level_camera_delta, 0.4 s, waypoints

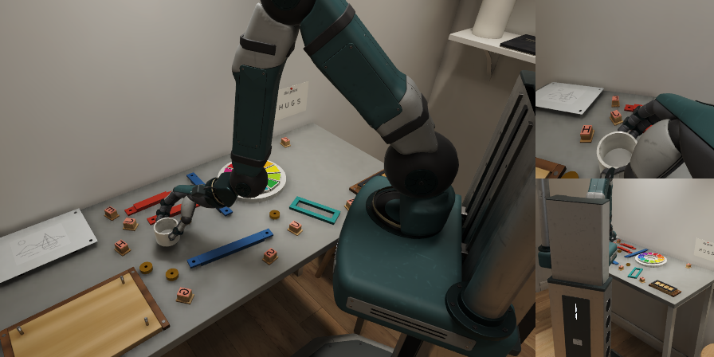R -208 598 616, -54 76 -36, -55 0 84, 48, tips 15 15 124, 22 77 126, 4 78 125. Base. Camera 672, 2 60 80, 100 -3 0

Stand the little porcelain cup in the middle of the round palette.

R572487625500535500485t501513498i500490498m500496499 B500500500
